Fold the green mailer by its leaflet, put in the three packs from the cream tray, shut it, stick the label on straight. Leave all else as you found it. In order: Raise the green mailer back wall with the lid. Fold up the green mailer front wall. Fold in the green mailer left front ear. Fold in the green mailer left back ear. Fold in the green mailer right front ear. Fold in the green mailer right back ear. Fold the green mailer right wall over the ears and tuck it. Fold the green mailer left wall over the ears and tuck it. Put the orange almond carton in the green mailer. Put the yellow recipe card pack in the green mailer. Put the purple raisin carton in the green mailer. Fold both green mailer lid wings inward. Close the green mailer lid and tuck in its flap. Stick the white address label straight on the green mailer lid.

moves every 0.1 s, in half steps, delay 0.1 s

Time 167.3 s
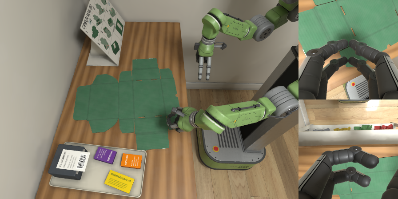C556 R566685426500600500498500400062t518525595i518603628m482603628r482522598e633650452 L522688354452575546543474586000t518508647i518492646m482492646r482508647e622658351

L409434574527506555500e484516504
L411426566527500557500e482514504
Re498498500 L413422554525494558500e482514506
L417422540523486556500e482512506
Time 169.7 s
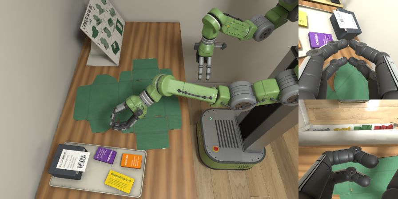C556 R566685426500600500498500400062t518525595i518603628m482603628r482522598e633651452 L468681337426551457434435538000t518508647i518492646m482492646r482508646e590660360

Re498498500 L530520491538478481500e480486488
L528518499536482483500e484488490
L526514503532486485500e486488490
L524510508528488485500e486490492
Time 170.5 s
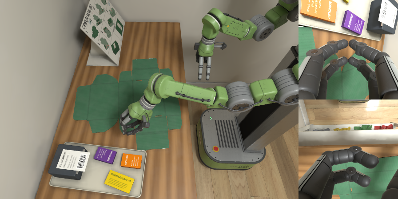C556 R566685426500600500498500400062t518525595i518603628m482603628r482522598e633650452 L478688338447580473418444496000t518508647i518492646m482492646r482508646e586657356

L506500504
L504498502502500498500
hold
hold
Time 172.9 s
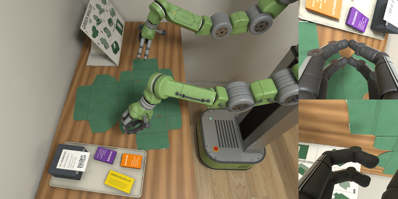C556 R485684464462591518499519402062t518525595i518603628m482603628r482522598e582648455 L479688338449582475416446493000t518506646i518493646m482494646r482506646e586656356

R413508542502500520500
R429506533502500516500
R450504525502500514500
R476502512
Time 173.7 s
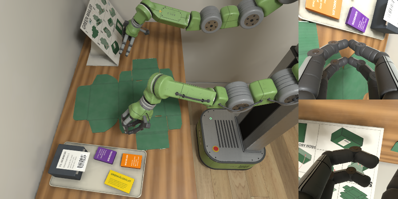C556 R465686474450584520496521402062t518525595i518603628m482603628r482522598e574643458 L479688338449582475416446493000t518506646i518493646m482494646r482506646e586657356

R502508500e496496500 L502508500e494512500
R502524500e498520500 L502524500e496528502
R504542500e498544500 L502540500e496544500
R504550500e498552500 L502552500m500503499e496552500
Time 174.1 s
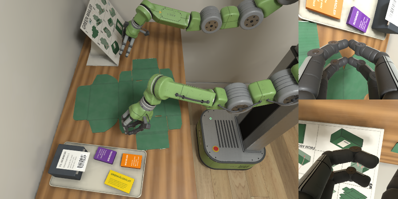C556 R465690474450584520496521402062t518525595i518603628m482603628r482522598e574648458 L479692338449582475416446493000t518506646i518493646m482494646r482506646e586662356

R502552500e496550500 L500552500r500497499e496550500
R502550500e496546500 L502552500e498548500
R502540500e496542500 L504540500e498544500
R504526500e496530500 L504526500i500503498e496532500
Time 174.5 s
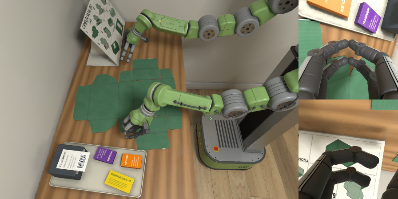C556 R465701474450584520496521402062t518525595i518603628m482603628r482522598e574659458 L479703338449582475416446493000t518506646i518493646m482493646r482507646e586673356

hold
hold
hold
hold
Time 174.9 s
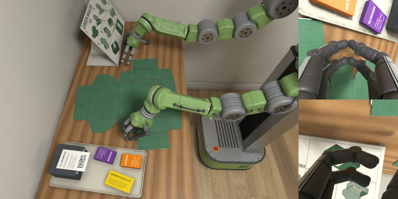C556 R465703474450584520496521402062t518525595i518603628m482603628r482522598e574660458 L479705338449582475416446493000t518506646i518493646m482493646r482507646e586675356

R502500500
R502506500 L502504500
R506520498500498500500 L508520500
R510534496 L512534498500498500500
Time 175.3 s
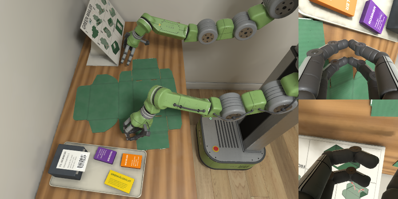C556 R465704473450584520496521402062t518525595i518603628m482603628r482522598e574661458 L479706338449582475416446493000t518506646i518493646m482493646r482507646e587675356

R512536496 L512536498
R508530498 L508528498
R504520500 L506520500
R506514500 L506514500
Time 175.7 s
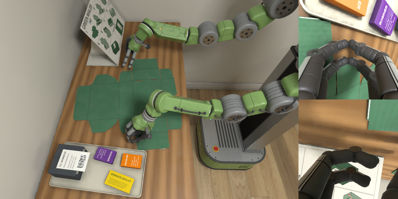C556 R467711473450584520497521402062t518525595i518603628m482603628r482522598e576664458 L481713338449582474416446492000t518506646i518493646m482494646r482507646e589678356

R514506502 L508510502
R524506504500502500500 L514508506500502500500m500502499
R542504509500504500500 L526506511500504500500
R556504513i500499500 L536506515500506500500
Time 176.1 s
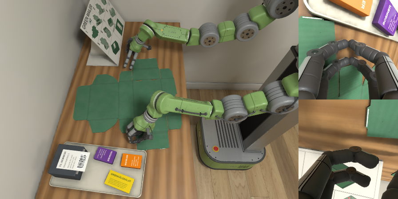C556 R470712473449584519496520402064t518525595i518605627m482603628r482522598e580668458 L483714338448582475417445493000t518506646i518493646m482497645r482509647e591680356

R564502515502504500500i500499500 L540506515500506500500m500499500
R566502515502506498500i500499501 L540506515500506498500
R564502513502506498500i500498502 L538506515500506498500
R562504513502506498500i500498503 L536506517500506500500r500495498
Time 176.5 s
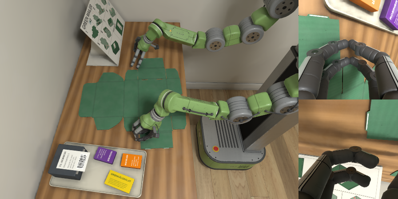C556 R483712476450584521492520402063t518525595i518604627m482603628r482522598e591676459 L490714342447582477416445496000t518506646i518493646m482497645r482509647e598683357

R562504513502506500500i500497503 L536506517500506500500
R564504513i500497503 L538506517m500498500
R564504513502504498500i500498502 L538504515498506498500
R558504513504506498500i500499501 L536504515
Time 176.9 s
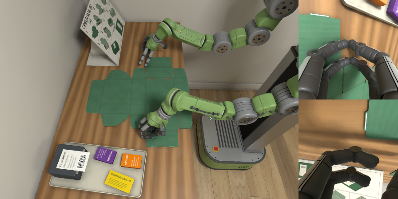C556 R495712479450584522489519403062t518525595i518602629m482603628r482522598e601682459 L497714345446582479417445499000t518506646i518493646m482497644r482509647e605686358

R544504509i500500499 L526506511500504500500r500495498
R528504505i500501499 L516506508r500496498
R514504502502500498500i500501499
hold
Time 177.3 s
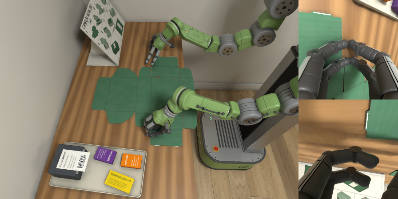C556 R503712481451584524486520403063t518525595i518604628m482603628r482522598e606684459 L502714347446582480417445501000t518506646i518493646m482497644r482509647e609687358

L504506502
Ri500499501
R500500498i500499500 L502504502i500503499m500497501r500496498
R498494500 L498498500t500503500i500498500m500491502r500501499
R492484498504500498500 L494490498500502498500t500510500i500490501m500484502r500509500
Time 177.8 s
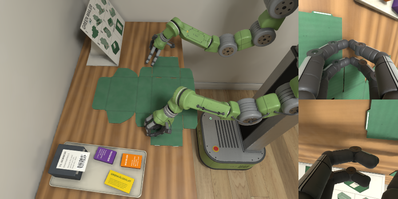C556 R503712481452584524486520403063t518525595i518604628m482603628r482522598e606683459 L501714347446582480416445501000t518507646i518493646m482496644r482510646e608687358

R484468490504502494500 L490482496500502500500t500513500i500487500m500481502r500513500
R477456472506504488500i500501500 L498472504500502502500i500489501m500484502r500511501
R469446447510506476500i500500501 L524468524504504506500m500490501r500506500
R467444429511506470500i500501500 L551466541506506508500m500497500r500501500
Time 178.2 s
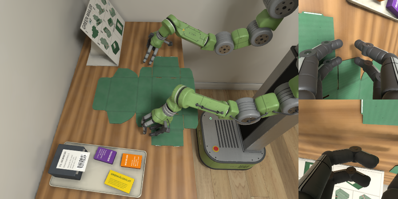C556 R498704475461587529486526404063t518525595i518604628m482603628r482522598e595675456 L502709349445581482417444502023t518519646i518481647m482478646r482521647e608686358

R473450435509504474500 L569470553506506510500m500501500
R483466452508504480500 L579472558506504512500m500503500r500499500
R494484476 L587480556508504512500
R500494494i500500499 L593488552508506512500r500499500
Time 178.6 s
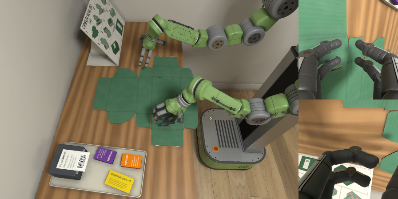C556 R494697465475590535487533406063t518525595i518604628m482603628r482522598e583663450 L517703360438577488422437502024t518520646i518480647m482479646r482521646e624690359

L597496548506506512500i500500499
Ri500502499 L597500546506506514500t500499500m500501500r500499500
Ri500505496 L597502544506506514500i500501500
Ri500504497 L599502544506506512500
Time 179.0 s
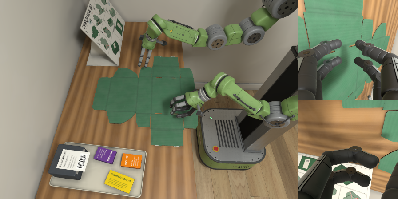C556 R494697465475590535487533406063t518525595i518604628m482603628r482522598e583663450 L537703370430571494429430503023t518519646i518480646m482480646r482520646e647693355

Ri500500499 L599502544506506512500
Ri500498502 L597504544506506514500
Ri500499501 L595506544506506514500
L589516540506504514500
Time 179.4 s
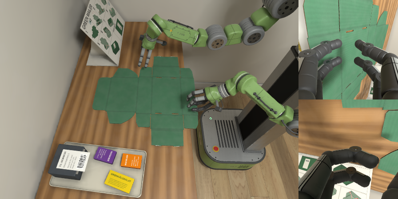C556 R494697465475590535487533406063t518525595i518604628m482603628r482522598e583663450 L557703379423564500436423502022t518519646i518481647m482480646r482520646e666689340

L571540537504504516500
L551560531502502518500
L532560523502502516500
L520546516502502512500
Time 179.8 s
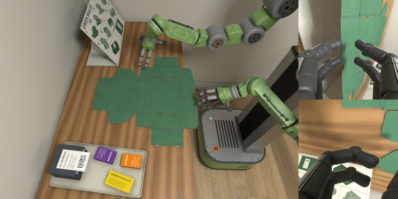C556 R494697465475590535487533406062t518525595i518603628m482603628r482522598e583663450 L568713386416555502445416502022t518519646i518481647m482480646r482520646e665686322

L510524508
hold
hold
hold
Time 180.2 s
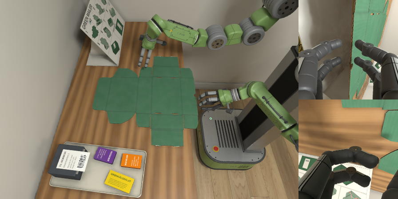C556 R494697465475590535487533406062t518525595i518603628m482603628r482522598e583663450 L569716387415553503447415501022t518519646i518481647m482480646r482520646e663686319

hold
hold
L502500500
hold
L502500500
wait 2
L494500500
L484500500
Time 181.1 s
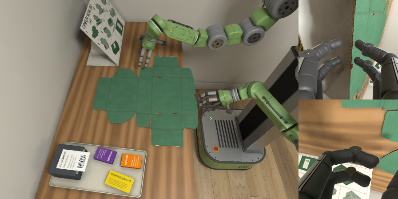C556 R494697465475590535487533406062t518525595i518603628m482603628r482522598e583663450 L569716386415553503447415501022t518519646i518481647m482480646r482520646e664686320

L474498503498498500500
L466498505
L460498505
L462498503
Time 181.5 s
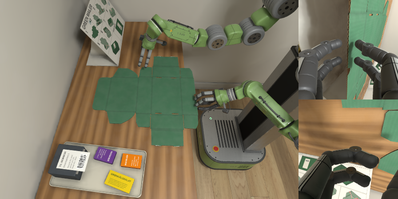C556 R494697465475590535487533406062t518525595i518603628m482603628r482522598e583663450 L563716387415553502447415502022t518519646i518481647m482480646r482520646e665689328

L472498503
L480498502
hold
hold
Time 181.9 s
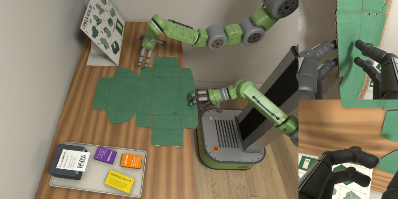C556 R494697465475590535487533406062t518525595i518603628m482603628r482522598e583663450 L557716387415553502447415502022t518519646i518481647m482480646r482520646e665691333

L502498500
hold
L502500500t500498500i500503500m500502500r500498500
L506502500t500496500i500505500m500504500r500496500
L508504500i500505500r500496500
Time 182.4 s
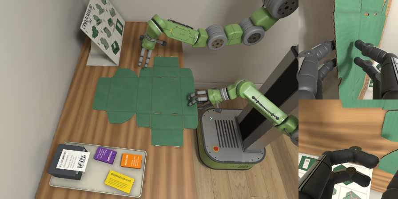C556 R494697465475590535487533406062t518525595i518603628m482603628r482522598e583663450 L557717387415553502447415502018t518517646i518483647m482482646r482518646e665691333

L510504502t500496500i500505500m500504500r500496500
L510504500t500496500i500505500m500504500r500496500
L510504500t500496500i500505500m500504500r500496500
L508502500t500496500i500506499m500504500r500496500
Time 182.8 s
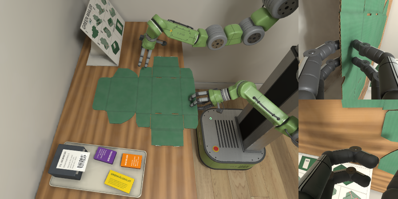C556 R494697465475590535487533406062t518525595i518603628m482603628r482522598e583663450 L558718387415553502447415502007t518512646i518489647m482487646r482513646e665690331

L506502500t500498500i500506499m500504500r500496500
Lt500501500i500505500m500504500r500495500
Li500499500m500504500r500500499
Li500499500m500504501
Lm500504500r500500499
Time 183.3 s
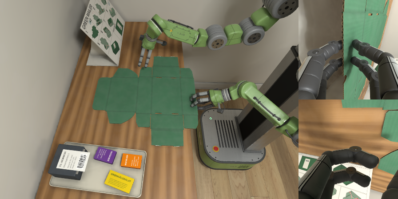C556 R494697465475590535487533406062t518525595i518603628m482603628r482522598e583663450 L559718387415553502447415502006t518514647i518492647m482492647r482513646e665690330

Lt500495499i500506498m500505498r500493498
R500498498500500498500 Lt500493497i500510496m500507496r500490497
R496500482504500496500 L504498502500498500500t500492497i500510496m500508496r500489496
R487502462510500494500 Lt500492497i500510496m500509496r500488496
R475504436516502490500 L504500502t500492497i500512495m500511495r500488495
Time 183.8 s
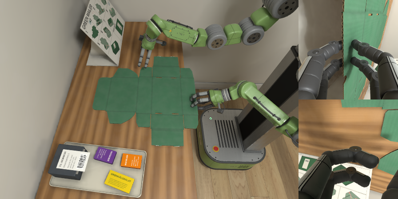C556 R493697463477590537488535407062t518525595i518603628m482603628r482522598e580661448 L559718387415553501447415501002t518511646i518494646m482494646r482512646e665690330

R466506419520504488500 Li500513494m500512494r500487495
R471504425518502490500 Lt500491496i500514493m500513493r500485494
R481504446514502494500 Lt500490495i500515492m500514492r500484493
R493506474 Lt500489495i500517491m500515492r500483492
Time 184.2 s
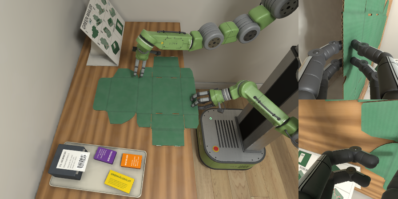C556 R487699448485586549490547413062t518525595i518603628m482603628r482522598e570649436 L559718387415552501448415501001t518511646i518494646m482494646r482511646e665690330

R500510492 Lt500488495i500518491m500517491r500481492
R502518502 Li500519490r500480491
R502522504 Lt500487494i500520489m500519490r500479490
R502526502 Lt500486493i500521488m500520489r500478489
